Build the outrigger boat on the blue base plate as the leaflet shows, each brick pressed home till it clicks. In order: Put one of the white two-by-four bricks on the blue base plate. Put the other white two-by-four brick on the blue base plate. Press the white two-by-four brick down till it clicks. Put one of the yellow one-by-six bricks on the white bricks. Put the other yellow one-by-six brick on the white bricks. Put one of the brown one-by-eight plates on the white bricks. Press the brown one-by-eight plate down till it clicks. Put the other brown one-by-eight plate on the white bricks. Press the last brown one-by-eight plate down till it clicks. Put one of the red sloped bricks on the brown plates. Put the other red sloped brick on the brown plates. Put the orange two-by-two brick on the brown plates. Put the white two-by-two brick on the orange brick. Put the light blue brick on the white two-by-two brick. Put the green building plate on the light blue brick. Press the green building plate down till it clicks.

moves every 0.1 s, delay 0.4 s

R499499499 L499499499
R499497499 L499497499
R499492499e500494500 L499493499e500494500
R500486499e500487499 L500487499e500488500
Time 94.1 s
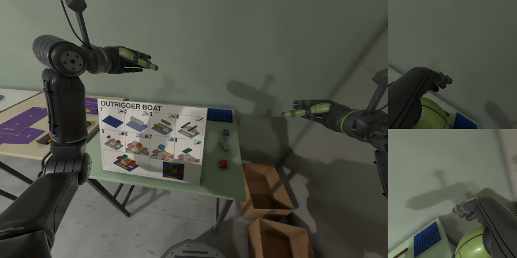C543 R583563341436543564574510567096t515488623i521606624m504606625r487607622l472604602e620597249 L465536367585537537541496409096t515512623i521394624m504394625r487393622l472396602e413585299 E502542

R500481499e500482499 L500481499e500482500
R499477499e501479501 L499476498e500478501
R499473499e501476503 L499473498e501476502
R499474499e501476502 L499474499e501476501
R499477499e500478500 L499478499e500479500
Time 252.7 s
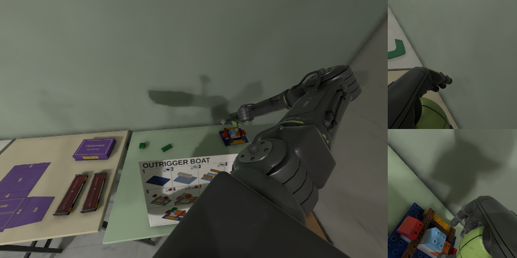C546 R561647395521598505482499598031t515515624i515578625m506543574r490540565l479539559e588545327 L368534285523537590597496477096t515512623i521394624m504394625r487393622l472396602e390584202 E450546

hold
Rt500491498
hold
hold
hold
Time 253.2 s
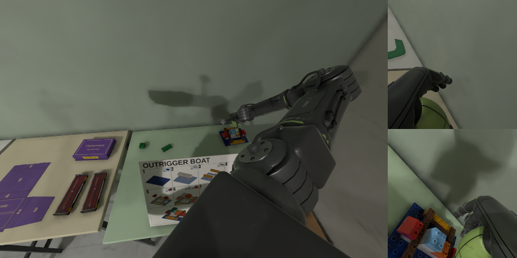C546 R561647395521598505482499598068t515491624i515604624m506543574r490540566l479539560e588545327 L368534285523537590597496477096t515512623i521394624m504394625r487393622l472396602e390584202 E450546

hold
R491494496499498501500t500504501i500493502
R480490493499495502500t500512502i500482497
R467491490500494503500t500513501i500483496
R456495488499494503500t500512499i500486490
R450498487499494503500t500510493i501488485
R451500487499494503500t500511486i501490488
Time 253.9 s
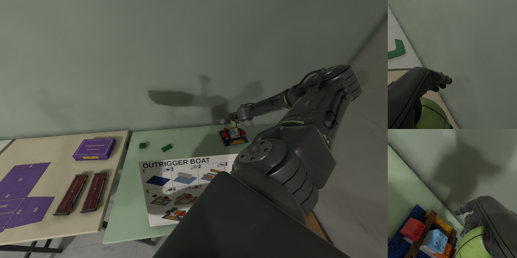C546 R557645394519598505478499598063t515492624i515597625m506543574r490540566l479539560e589544327 L368534285523537590597496477096t515512623i521394624m504394625r487393622l472396602e390584202 E450546

R451501487499494503500t501511484i501497493
R452502487499495503500t501509489i500502500
R451503487500495503500t500504499i501496499r500500499
R451503487500495502500t500502498i500498500r499500500
R451504487499495502500t499502499i500497499r500500499
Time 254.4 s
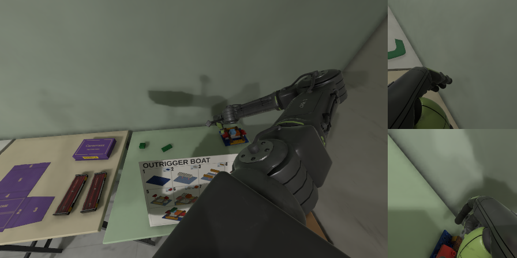C546 R531645388513599505467500595032t516513612i516576608m506543574r490540566l479539560e585550331 L368534285523537590597496477096t515512623i521394624m504394625r487393622l472396602e390584202 E450546

R452506487499495502500t501508496i501494498m500500497r500500497l500500498
R453507487499495503500t500499500i500499500m500500501r501500500l500501500
R453507487499495503500t500499499i499502500m500500501r500500501l500500501e472519513
R452507487499494502500i499504501l500500501e469520512
R452508487499494502500e468522510
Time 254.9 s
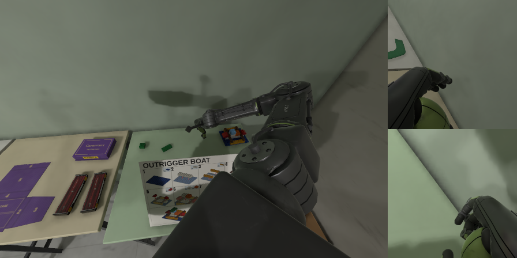C546 R504648381509600504459500591024t516519607i517573607m506543573r490540565l479539559e575562338 L368534285523537590597496477096t515512623i521394624m504394625r487393622l472396602e390584202 E450546

R453511486499495502500
R454511488499495503500
R458512489499494503500
R464512490499494503500
R474511492499495502500
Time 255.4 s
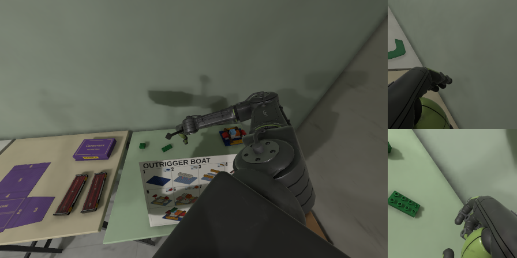C546 R478654374504600502450500586026t516518606i516575607m506543574r490540566l478539560e559574344 L369534285523537590597496477096t515512623i521394624m504394625r487393622l472396602e390584202 E450546

R483510494499496502500
R492506497
hold
hold
hold
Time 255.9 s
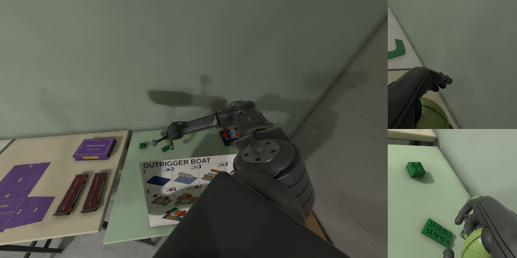C546 R460661369500600499441500581026t516518606i516575607m506543574r490540566l478539560e546582345 L369534285523537590597496477096t515512623i521394624m504394625r487393622l472396602e390584202 E450546

hold
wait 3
R499510503
R498520506501500500500
R498522504
R498519502e489508498
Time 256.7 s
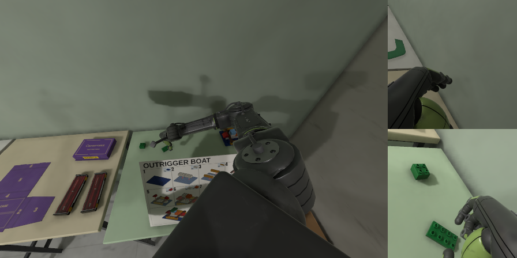C546 R460662370499600499441500581026t516518606i516575607m506543574r490540566l478539559e546583345 L369534285523537590597496477096t515512623i521394624m504394625r487393622l472396602e390584202 E450546

R499514500
R500508499
R501504499
hold
hold
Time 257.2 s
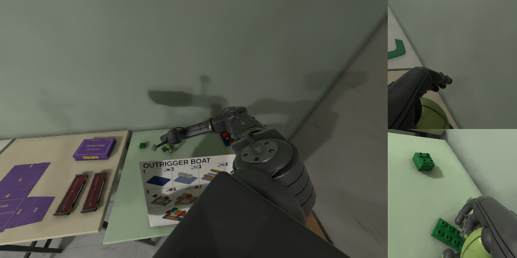C546 R459673372499600500441500581026t516518606i516575607m506543574r490540566l478539559e541588343 L369534285523537590597496477096t515512623i521394624m504394625r487393622l472396602e390584202 E450546

hold
Ri500501501
Rt501504500i501496501
R501499499
Rt501504500i501495500
Ri500495500
Rt500502500i500495500
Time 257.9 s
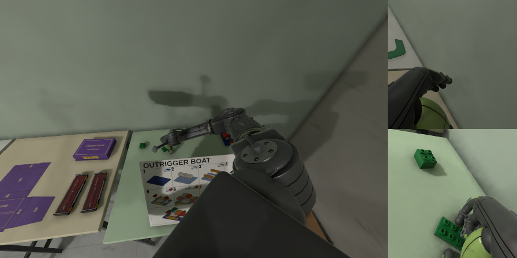C546 R459673372499600500441499581025t516519606i517574607m506543574r490540566l478539559e541588343 L369534285523537590597496477096t515512623i521394624m504394625r487393622l472396602e390584202 E450546

Rt500502500i500495500
Ri500500501
Ri500499499
Rt500503499i501497499m500500497r500500498l500500498
Rt500505498i501494497r500500497l501500497
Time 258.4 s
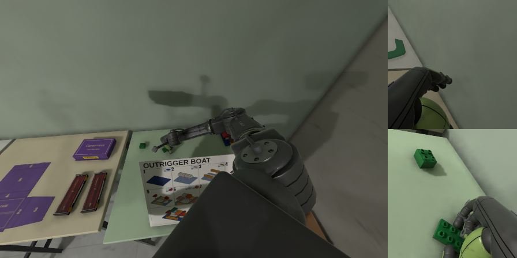C546 R459673372499600500441499581017t517523606i517567608m506543574r490540566l478539559e541588343 L369534285523537590597496477096t515512623i521394624m504394625r487393622l472396602e390584202 E450546

Ri501494498m500500497
Rt500506498i501493498m500500497r500500497l501501497
Rm500500497r500500497
R500496499m500500497l500500498
R500492499m500500497r500500497l500500498
R500488500
R500484500i501492497m500500497r500501497l500501498
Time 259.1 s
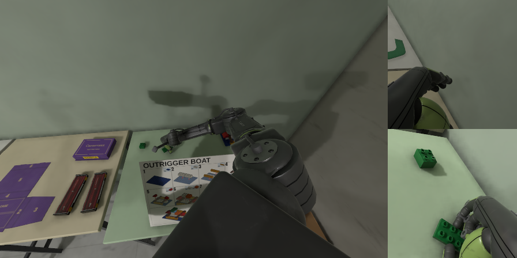C546 R459673372499600500441499581015t517525607i517567608m506543569r490540561l479540555e541588343 L369534285523537590597496477096t515512623i521394624m504394625r487393622l472396602e390584202 E450546

R501482499
R501483499
R500489499m500501498r500501499l500501498
R500495499
hold
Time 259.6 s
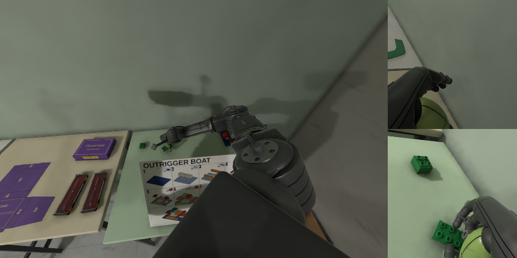C546 R459667372499600500441499581015t517525607i517567608m506543565r490541558l478541553e543585344 L369534285523537590597496477096t515512623i521394624m504394625r487393622l472396602e390584202 E450546

Rm500501499r499501499
R501498499500501500500
R505494500500507500500
R512489502499514501500
R526486505499522502500
R540484508499527503500
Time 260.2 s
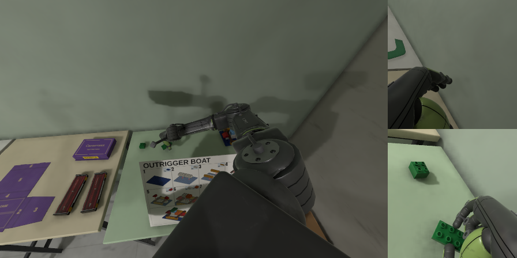C546 R459664372499600500442499581016t517525607i517567608m506545563r490542556l478542551e544584344 L369534285523537590597496477096t515512623i521394624m504394625r487393622l472396602e390584202 E450546

R549484510499528503500
R553485511499527503500e529481498
R554487511499526503500
R554488511500525503500
R554489511500524502500
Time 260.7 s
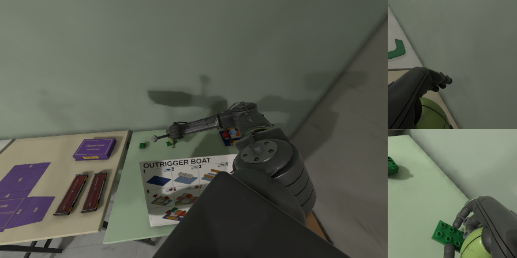C546 R472658375496600499474500597016t517525607i517567608m506545563r490542556l478542551e554580343 L369534285523537590597496477096t515512623i521394624m504394625r487393622l472396602e390584202 E450546

R554490511500524502500
R555491511500524502500
R555492511501524503500
R555493510501525503500
R556494510501525502500
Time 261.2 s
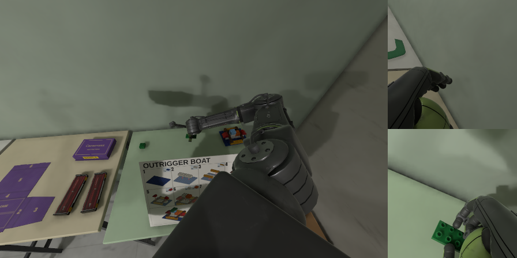C546 R505651382490599502526501596016t517525607i517567608m506545563r490542556l478542551e570569340 L369534285523537590597496477096t515512623i521394624m504394625r487393622l472396602e390584202 E450546

R555495510501525502500
R554496510502525502500
R553497510502526501500
R550499509502527501500
R543501508503526501500
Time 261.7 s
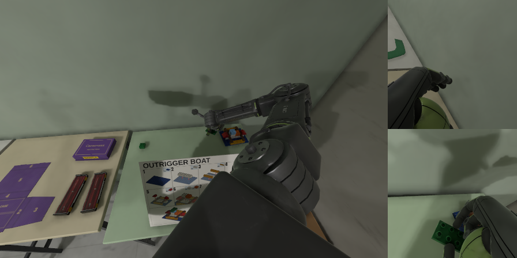C546 R532649389487599509564502577016t517525607i517567608m506545563r490542556l478542551e579558336 L368534285523537590597496477096t515512623i521394624m504394625r487393622l472396602e390584202 E450546

R534503506503524501500
R521505503502519501500
R510505501502514500500
R504502499
hold
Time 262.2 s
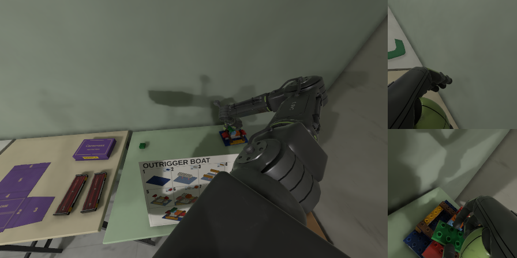C546 R558649395490598519593502538016t517525607i517567608m506545563r490542556l478542551e581554334 L368534285523537590597496477096t515512623i521394624m504394625r487393622l472396602e390584202 E450546

R500498498500500500500
hold
R500499499
R499503500498501499500
R498506501495502498500
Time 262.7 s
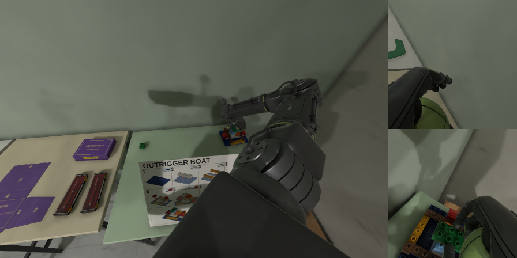C546 R563651395493597522598502521016t517525607i517567608m506545563r490542556l478542551e580556335 L368534285523537590597496477096t515512623i521394624m504394625r487393622l472396602e390584202 E450546

R498507501
R499506499
R501503498
R501501499
R500501499
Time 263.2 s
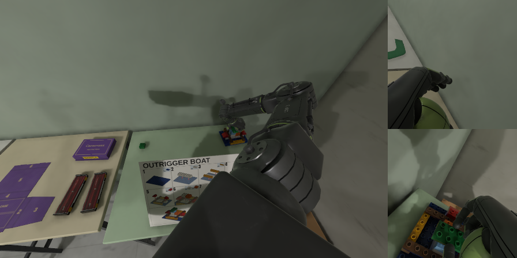C546 R562654396495598517598502519016t517525607i517567608m506545563r490542556l478542551e578560336 L368535285523537590597496477096t515512623i521394624m504394625r487393622l472396602e390584202 E450546

R499501499
R500500499
hold
hold
R500500498500499500500
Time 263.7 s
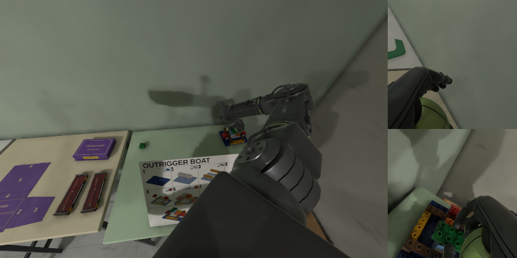C546 R562655396495598518598502519016t517525607i517567608m506545563r490542556l478542551e578561337 L368534285523537590597496477096t515512623i521394624m504394625r487393622l472396602e390584202 E450546

hold
hold
hold
hold
R501500497
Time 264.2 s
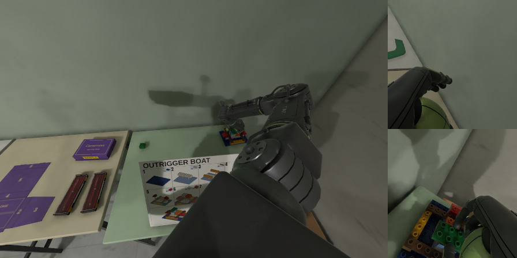C546 R562656396495598517598502520016t517525607i517567608m506545563r490542556l478542551e578561337 L368534285523537590597496477096t515512623i521394624m504394625r487393622l472396602e390584202 E450546

R502500497
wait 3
Rt500503499i501496499
R500499498t500501500i500499500
R500498498t500498500i500502500
R500497499t499495501i499505500
R499494499t499492500i499509499m500499503r500499502l500499501
R500491499t499495500i499507500m500499506r501497503l501498505
R503490499r500499506l500499504
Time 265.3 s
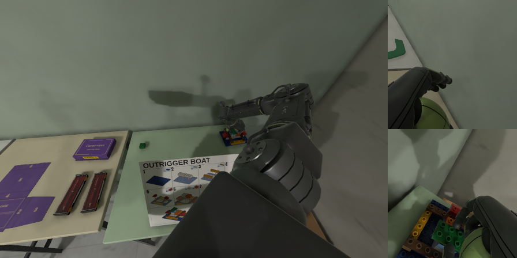C546 R562656395495598517598502520016t518525607i517567608m506545563r490542556l478542551e578560336 L368534285523537590597496477096t515512623i521394624m504394625r487393622l472396602e390584202 E450546

R507492500t500500499m500500506r500499504l501498504
R513495501m500500505r500500503l501499504
R518499502m500499505r500500502l501499504
R514502501r500500502
R506505500r500500502
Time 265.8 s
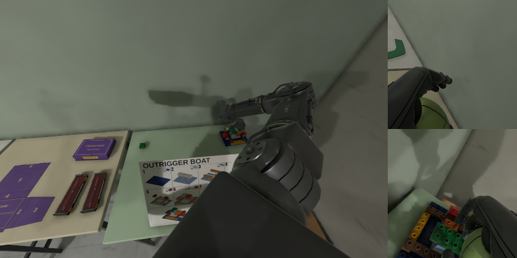C546 R563653395495598518598502520027t516518607i516576608m506544568r490540561l478540555e579558336 L368534285523537590597496477096t515512623i521394624m504394625r487393622l472396602e390584202 E450546

R501507499r500500502l500500501
R500507499r500500502
R500507499
R500509498
R500511498
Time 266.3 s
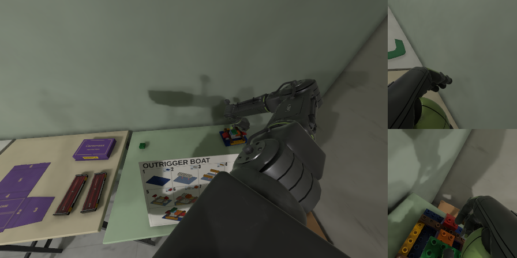C546 R569654397495598517598502520026t517518606i516576608m506543574r490540564l479539559e580558335 L368534285523537590597496477096t515512623i521394624m504394625r487393622l472396602e390584202 E450546

R499512499t500499501
R499513499
R500511499
R501502499t499498502
R501492500t498497502
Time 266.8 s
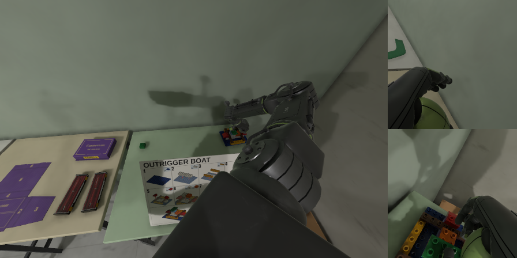C546 R569656398494598519598503520025t517519606i516576608m506543574r490540566l479539560e580559337 L368535285523537590597496477096t515512623i521394624m504394625r487393622l472396602e390584203 E450546

R501481500
R501474499t499499500
R500481497t500501499
R499491497
hold
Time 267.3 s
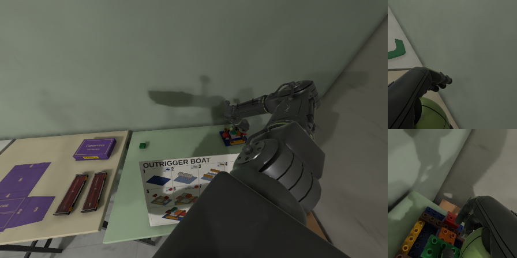C546 R569652396494598517598502520027t516517607i516576608m506543574r490540566l479539560e580556334 L368534285523538590597496477096t515512623i521394624m504394625r487393622l472396602e390584201 E450546

hold
hold
R501499499
R504494498t499493507i499510511
R510486496t499489514i499510515
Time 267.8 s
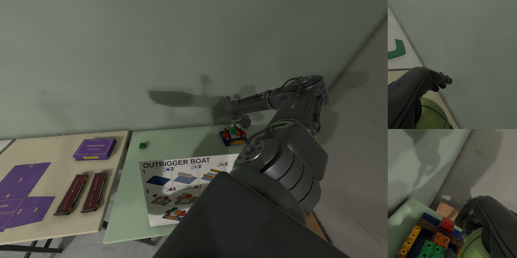C546 R569648397495598518598502520026t516518607i516576608m506543574r490540566l479539560e582554334 L368534285523537590597496477096t515512623i521394624m504394625r487393622l472396602e390584202 E450546

R521480494t499487515e511481490
R534479492i500505506e514478486
R542479491
R545482490
R546484489
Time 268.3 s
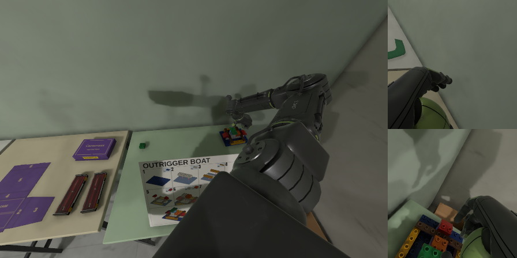C546 R572644396495598518598501520039t516510617i515586621m506543574r490540566l479539560e584549332 L368534285523537590597496477096t515512623i521394624m504394625r487393622l472396602e390584202 E450546

R546485489
R543486490
R540488491499501500500
R534491492
R525494494500500500500
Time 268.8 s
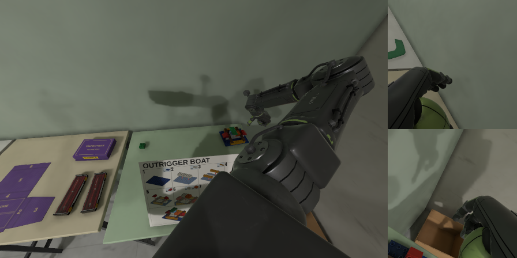C546 R595635392495598518598501521047t515504623i515590624m506543574r490540566l479539560e590535323 L368535285523537590597496477096t515512623i521394624m504394625r487393622l472396602e390584202 E450546

R516496496
R506497497
hold
hold
R500499499
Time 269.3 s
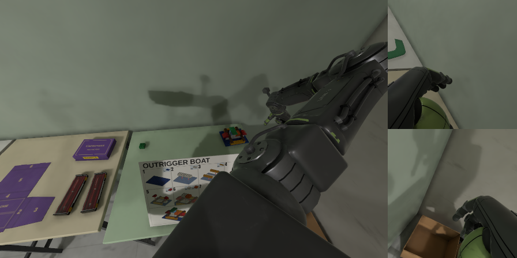C546 R613631388495598517598502520047t515504623i515590624m506543574r490540566l479539560e592531319 L368535285523537590597496477096t515512623i521394624m504394625r487393622l472396602e390584202 E450546

hold
hold
hold
hold
hold
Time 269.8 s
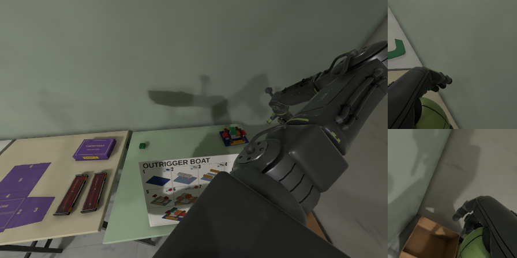C546 R614630388495598518598502520047t515504623i515590624m506543574r490540566l479539560e592531319 L368535285523537590597496477096t515512623i521394624m504394625r487393622l472396602e390584202 E450546

hold
hold
hold
hold
hold
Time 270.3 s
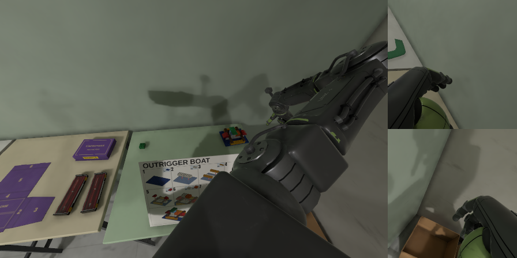C546 R614630388495598517598502520047t515504623i515590624m506543574r490540566l479539560e592531319 L368535285523537590597496477096t515512623i521394624m504394625r487393622l472396602e390584202 E450546

done
